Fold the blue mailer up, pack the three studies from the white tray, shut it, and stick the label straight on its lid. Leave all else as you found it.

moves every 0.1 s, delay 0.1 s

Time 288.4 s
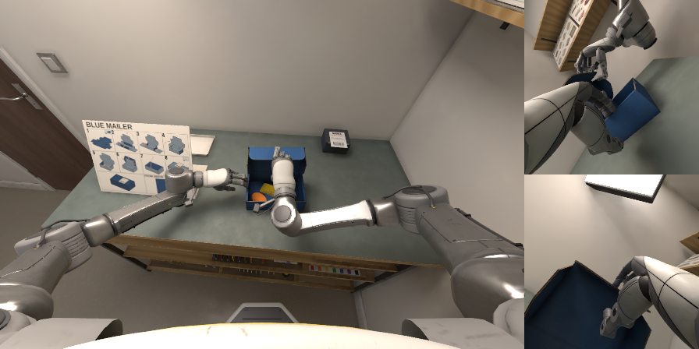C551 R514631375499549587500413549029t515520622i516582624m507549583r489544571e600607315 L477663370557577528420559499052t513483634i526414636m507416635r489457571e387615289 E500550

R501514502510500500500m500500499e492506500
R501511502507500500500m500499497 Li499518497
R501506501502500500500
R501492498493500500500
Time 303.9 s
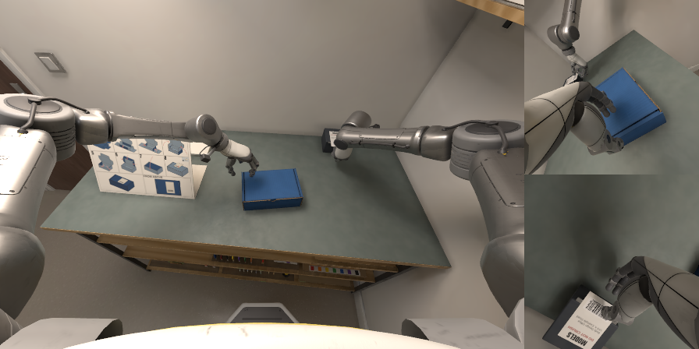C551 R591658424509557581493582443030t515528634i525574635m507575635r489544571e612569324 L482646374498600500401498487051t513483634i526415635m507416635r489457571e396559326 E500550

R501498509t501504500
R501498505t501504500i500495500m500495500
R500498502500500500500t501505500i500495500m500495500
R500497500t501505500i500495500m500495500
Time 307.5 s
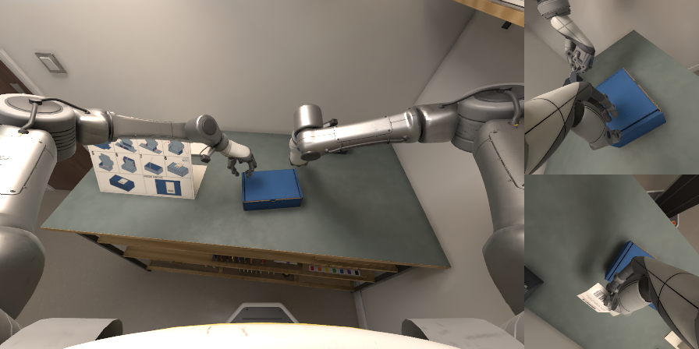C551 R533633389496557582503582443000t518545634i525557635m507557635r489547560e607554329 L482647374498600499401498487023t515469634i526429635m507430635r489457571e396559326 E500550

R469508458499497500500t500514495 L512503506500498500500
R470508459500497500500t500514494 L523506512500496500500
R474507464t500514494 L528507514500495500500
R479505471500499501500t500514494 L525506512501496500500
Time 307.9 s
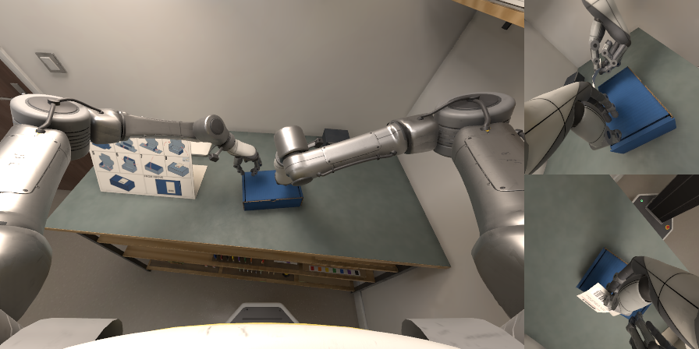C551 R520637371493557582505582443000t518545634i525557635m507557635r489547560e601560332 L489649378498600499401498483023t515469634i526429635m507430635r489457571e402561329 E500550

R488503482t499514495 L514503506
R496501493500499500500t499514495 L504500501501499500500
R499499498t499514495 L500499499
Rt499514495
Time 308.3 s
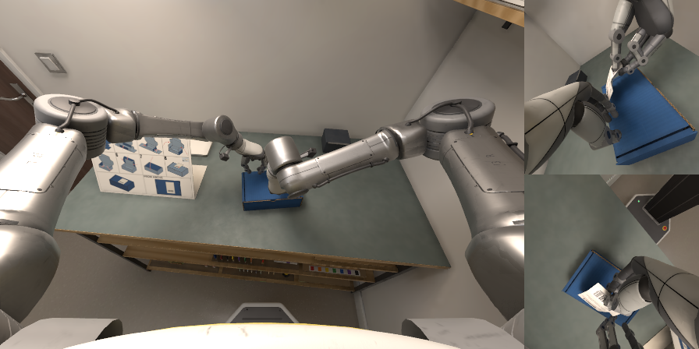C551 R516638365492557582505582443000t518545634i525557635m507557635r489547560e597563333 L493650380498600499402498480023t515469634i526429635m507430635r489457571e408562331 E500550

Rt499514495
Rt499514495
R501499499t499514494
R502499499t499514494 L500498499
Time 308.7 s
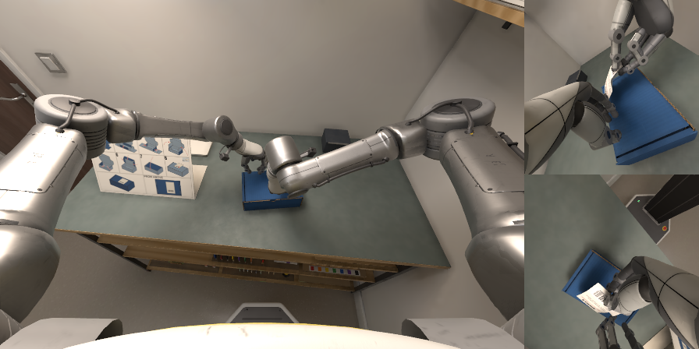C551 R516638365492557582505582443000t518545634i525557636m507557635r489547560e597563333 L493650380498600499402498480023t515469634i526429635m507430635r489457571e408562331 E500550

Rt499514494
Rt499514495
Rt499514495
Rt499514495
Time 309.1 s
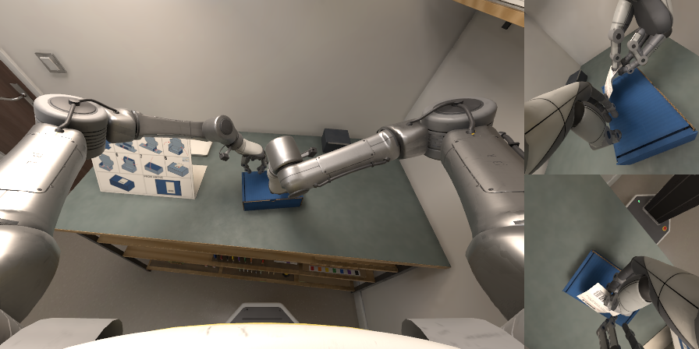C551 R516638365492557582505582443000t518545634i525557635m507557635r489547560e597563333 L493650381498600500402498480023t515469634i526429635m507430635r489457571e408562331 E500550

R500500499500498501500t499514495
R501500499499494504500t499514495
R502503499498491506500t499514495
R502508500497491506500t498514495i498491496
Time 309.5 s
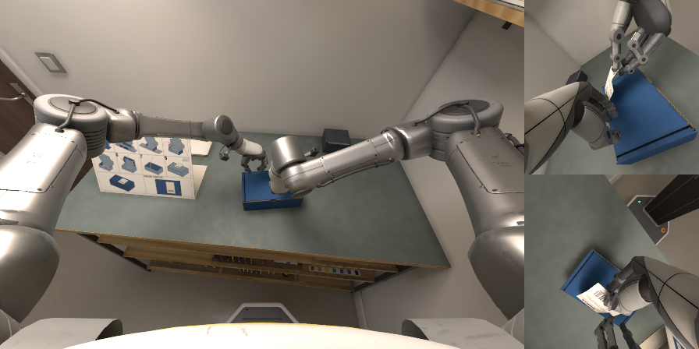C551 R516638365485558580506581442000t518545634i525557635m507557635r489547560e599563332 L493650381498600499402498480023t515469634i526429635m507430635r489457571e408562331 E500550

R502513499496494504500t498514495 L500499499
R501516498494497502500t498514494
R500516497493499500500t498514495
R499513497492500499500t498514495
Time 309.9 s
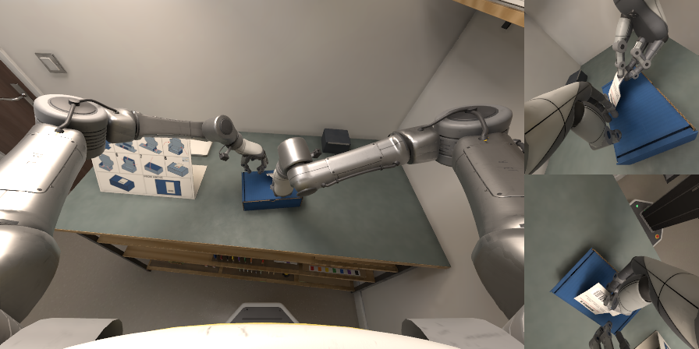C551 R516645365477563574506577437000t518545634i525557635m507557635r489547560e603565330 L493650381498600499402498480023t515469634i526429635m507430635r489457571e408562331 E500550

R500510496493500499500t498514495
R500508496493500500500t498514495
R500507496494500500500t498514495
R500505497495500500500t498514495
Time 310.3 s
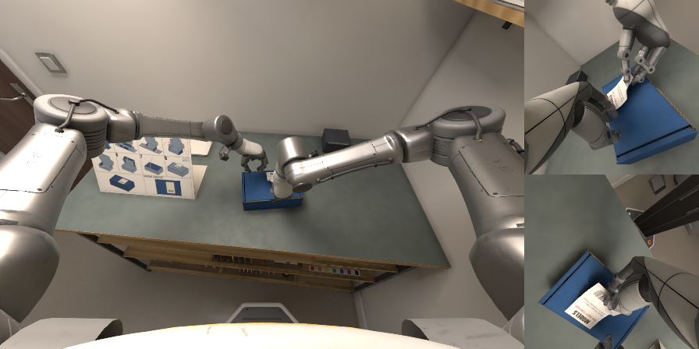C551 R516650364477570567507570429000t518545634i525557635m507557635r489547560e602565331 L493650381498600499402498480023t515469634i526429635m507430635r489457571e408562331 E500550

R500505497495500499500t498514495
R500504497495500499500t498514495
R501503497496500499500t498513495e495497503
R501501498498500500500t498513495e497497502
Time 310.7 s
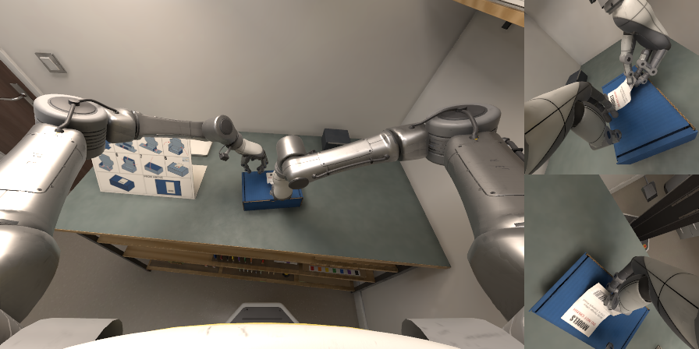C551 R516652363478575562508565424000t518545634i525557635m507557635r489547560e600565332 L493650381498600500402498480023t515469634i526429635m507430635r489457571e408562331 E500550

Rt498514495
Rt498514495
Rt498513495i498492497
R499499499500499500500t497513495 L508500498
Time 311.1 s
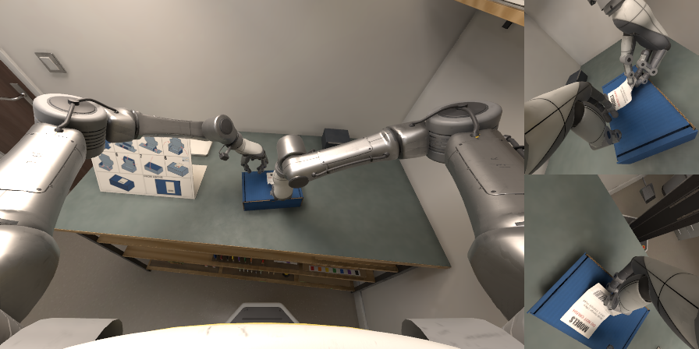C551 R516652362478576561508564424000t518545634i525557635m507557635r489547560e600564332 L493650381498600500402498480023t515469634i526429635m507430635r489457571e408562331 E500550

R499499500500497500500t497513495 L523501499
R499499500500497500500t497513495 L535503499
Rt497513495 L540505500500499501500
Rt497513495 L534509499
